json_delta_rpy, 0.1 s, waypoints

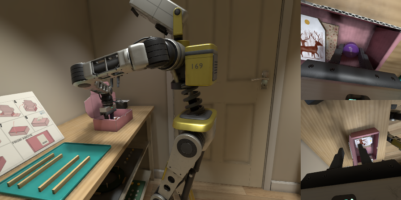R 583 -114 1037, -4 17 -98, -97 -23 0, 40. L 459 91 823, 0 0 -100, -24 97 0, 41. Base. Camera -211 703 1141, 50 -84 -20, -86 -50 -6

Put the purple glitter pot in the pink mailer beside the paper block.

{"right": {"position": {"x": -0.5, "y": -0.2, "z": -0.5}, "rotation": {"roll": -0.1, "pitch": 0.1, "yaw": -0.9}}, "left": {"position": {"x": 0.3, "y": -0.1, "z": -3.0}, "rotation": {"roll": -0.1, "pitch": -0.2, "yaw": -0.7}, "grip": 0.36}}
